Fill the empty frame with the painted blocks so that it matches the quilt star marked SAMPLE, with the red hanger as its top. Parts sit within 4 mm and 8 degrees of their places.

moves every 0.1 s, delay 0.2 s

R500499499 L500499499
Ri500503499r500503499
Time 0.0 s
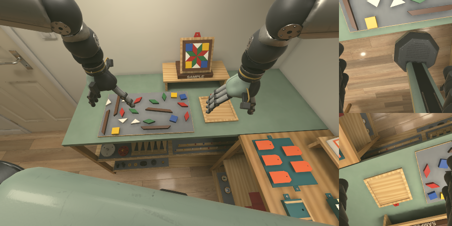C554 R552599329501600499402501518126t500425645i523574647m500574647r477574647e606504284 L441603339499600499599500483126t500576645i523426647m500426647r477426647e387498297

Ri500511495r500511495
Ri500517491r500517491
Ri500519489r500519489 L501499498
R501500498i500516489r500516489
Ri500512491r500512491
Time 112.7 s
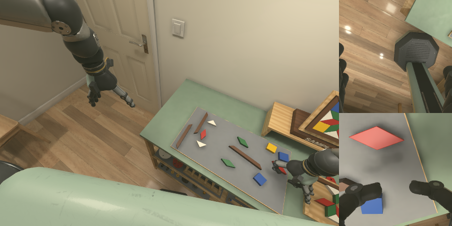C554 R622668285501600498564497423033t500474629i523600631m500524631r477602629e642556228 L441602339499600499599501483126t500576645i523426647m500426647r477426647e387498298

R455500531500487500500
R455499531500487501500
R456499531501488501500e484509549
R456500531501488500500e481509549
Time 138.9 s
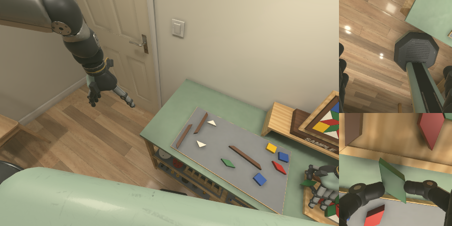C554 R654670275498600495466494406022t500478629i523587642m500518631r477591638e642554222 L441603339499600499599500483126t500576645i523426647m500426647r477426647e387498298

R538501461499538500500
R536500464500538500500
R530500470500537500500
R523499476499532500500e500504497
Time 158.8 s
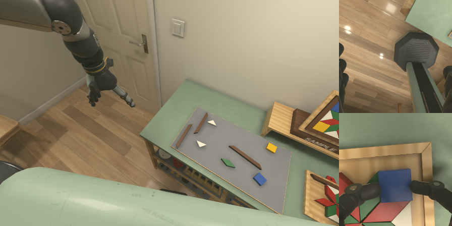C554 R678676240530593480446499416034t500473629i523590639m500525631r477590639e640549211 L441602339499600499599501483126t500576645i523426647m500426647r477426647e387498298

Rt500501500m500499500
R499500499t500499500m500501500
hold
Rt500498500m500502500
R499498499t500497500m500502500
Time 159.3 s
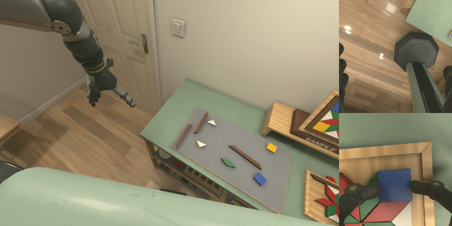C554 R678676240530593480446499416034t500473629i523590639m500525631r477590639e640549211 L441602339499600499599501483126t500576645i523426647m500426647r477426647e387498298

R499494500t500497500m500502500
R498489500i500503498r500503498
R495486502t500499500i500507495r500508495
R490485504500501501500i500509493r500510493
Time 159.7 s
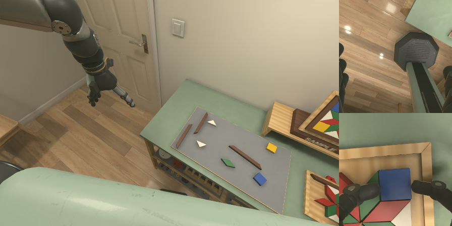C554 R678675240530593480446499416038t500471629i523590639m500527631r477590639e640549211 L441602339499600499599501483126t500576645i523426647m500426647r477426647e387498298

R480486510501503502500i500508493r500508493
R470488516502505503500i500506495r500505495
R462492520503506503500i500504497r500503497
R455494524503506504500t500501500r500502498
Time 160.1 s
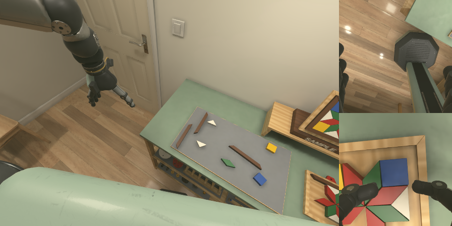C554 R674669243528594480445499417040t500470629i523598633m500528631r477599632e639547208 L441602340499600499599501483126t500576645i523426647m500426647r477426647e387498298

R453497525502505504500i500501499
R453499526502505503500
R452500525503506503500r500505495
R453500525503506504500
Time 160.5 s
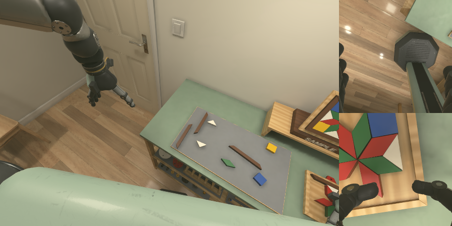C554 R656667253522596482438499421040t500470629i523602630m500528631r477597634e640548211 L441602340499600499599501483126t500576645i523426647m500426647r477426647e387498298

R452500525503505504500
R453500525503505503500
R453500524503506503500
R453500524503506503500e501513530
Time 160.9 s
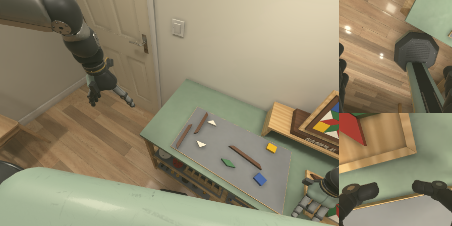C554 R636667264516598485432500427040t500470629i523602629m500528631r477598633e641553219 L441602339499600499599501483126t500576645i523426647m500426647r477426647e387498298

R452500525503505503500e500512533
R454499525503505503500
R453500524503506503500
R453500524503506503500
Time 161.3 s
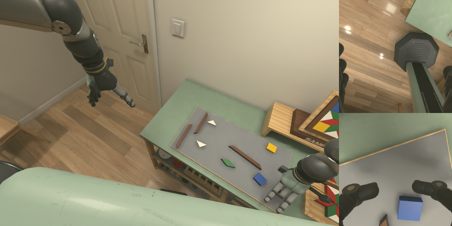C554 R616668275511599488426500433040t500470629i523602629m500528631r477598633e642559231 L441602339499600499599501483126t500576645i523426647m500426647r477426647e387498298

R453500525504505503500
R453500525504505503500
R454500524504505503500e486513540
R455500523503506503500e484512540
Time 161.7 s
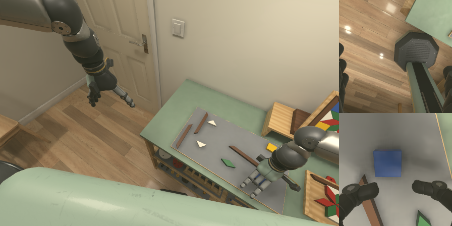C554 R596668286506600492421500439040t500470629i523602629m500528631r477598633e639565246 L441602339499600499599501483126t500576645i523426647m500426647r477426647e387498298

R460500521503506503500e484506537
R466500517503505502500e487502531
R477499511503503501500
R486499506502502501500
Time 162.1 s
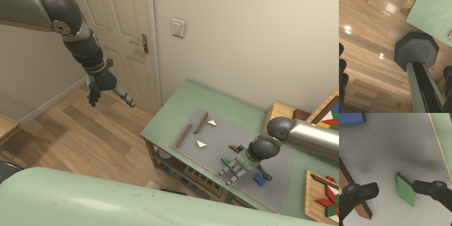C554 R577669296502600497416500446040t500470629i523602629m500528631r477598633e633570263 L441602339499600499599500483126t500576645i523426647m500426647r477426647e388498297

R494499502
hold
hold
hold
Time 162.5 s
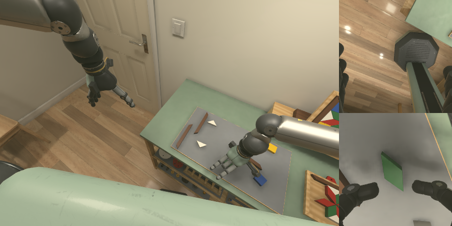C554 R570668300501600500414500449040t500470629i523602629m500528631r477598633e630571269 L441602339499600499599500483126t500576645i523426647m500426647r477426647e388498297

hold
hold
R500500499
hold
R501500499
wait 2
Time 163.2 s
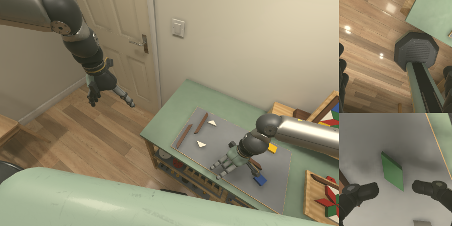C554 R570669300500600500414500449040t500470629i523602629m500528631r477598633e630571269 L441602339499600499599500483126t500576645i523426647m500426647r477426647e388498297

hold
R500505499t500503500m500497500
R500511500501500501500t500502499i500499501m500496498r500504496
R500515499t500501500i500501500m500498500r500505496
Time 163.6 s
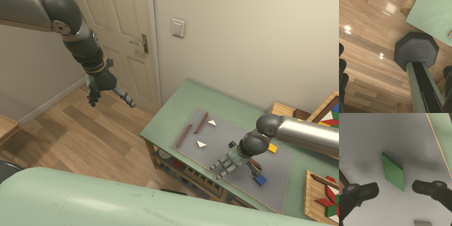C554 R570669300500600500414500449039t500471629i523602629m500528631r477598633e630571269 L441602339499600499599500483126t500576645i523426647m500426647r477426647e388498297

R500514499m500499500
R500511499t500502499i500497503m500496499r500503498
R500507500t500502500i500499501m500499500r500503497
R500503499t500502499m500497499r500501499
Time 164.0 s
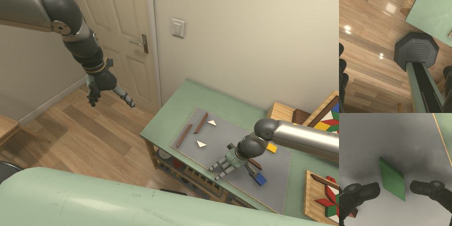C554 R570675300499600500414500449035t500472629i523603629m500525631r477600631e630574268 L441602339499600499599500483126t500576645i523426647m500426647r477426647e387498297

Rt500501501m500501501r500502498
Ri500501499
hold
Rt500502500m500498500
Rt500505500m500495500
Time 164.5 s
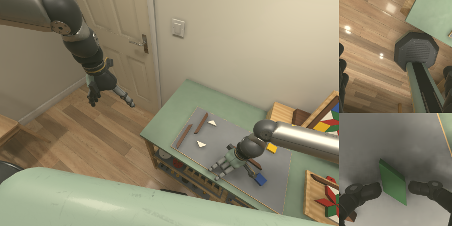C554 R570676301499600500414500449032t500474629i523602630m500524631r477603629e629575268 L441602339499600499599500483126t500576645i523426647m500426647r477426647e388498297

Rm500495500
Rt500504500m500495500
Rt500503500m500495500
Rt500499499m500498499r500499501
Rt500501498i500499501m500495497r500495504
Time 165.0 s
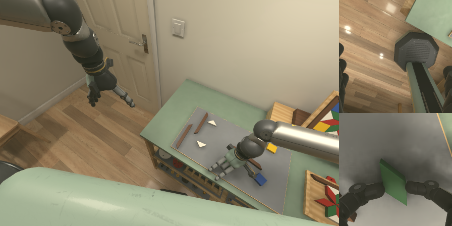C554 R570676301499600500414500449024t500478629i523601631m500519631r477603629e629575268 L441602339499600499599500483126t500576645i523426647m500426647r477426647e388498297

Ri500495504r500494505
Rt500504498i500493505m500495498r500494505
R500496499i500494505r500494505
R500491499i500493505r500494505
R499487499i500493504r500493505
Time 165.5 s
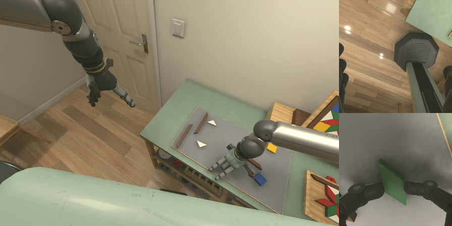C554 R570676301499600500414500449023t500477629i523596634m500518630r477597633e629575268 L441602339499600499599500483126t500576645i523426647m500426647r477426647e388498297

R500485499t500503499i500496503r500494504
R505486498i500496502r500497502
R511487495500501500500i500496502r500497502
R521491491500503500500i500498501r500497502
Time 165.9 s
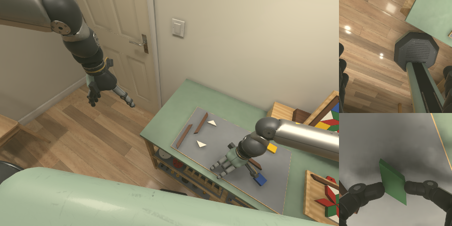C554 R570672300499600501414500449023t500478629i523589639m500518630r477590639e630573267 L441602339499600499599500483126t500576645i523426647m500426647r477426647e388498297

R532495488500504500500i500497502r500498501
R542499484500504500500
R549500482500504500500
R552501481500504500500i500499500r500498501
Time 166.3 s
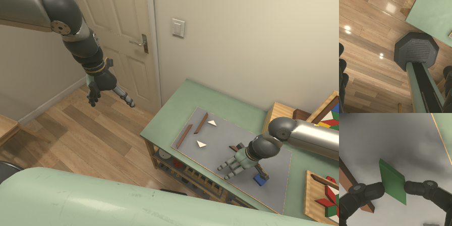C554 R579668297499600501412500452023t500478629i523586641m500518630r477587641e635568258 L441602339500600499599500483126t500576645i523426647m500426647r477426647e388498297

R552501481500504500500
R551501481500505499500
R551501481500505499500i500499500r500498501
R551501481500504500500
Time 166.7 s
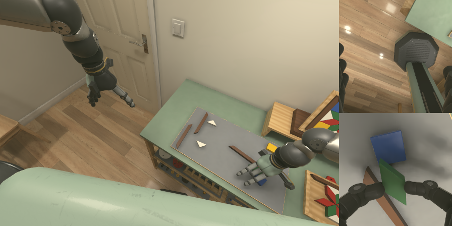C554 R601668290499600500409499458023t500478629i523583643m500518630r477585642e641562238 L441602339499600499599500483126t500576645i523426647m500426647r477426647e387498298

R551500481500504500500
R551501481500504499500r500498501
R551501481501504499500
R551501481500505500500
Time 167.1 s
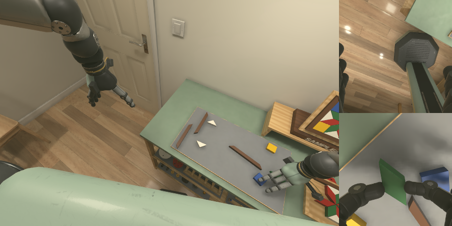C554 R623669282499600500407499464023t500478629i523582643m500518630r477584642e642555224 L441602339499600499599500483126t500576645i523426647m500426647r477426647e387498298

R551500481500505500500
R551500481500504499500
R550500481500504499500
R543500484500504499500
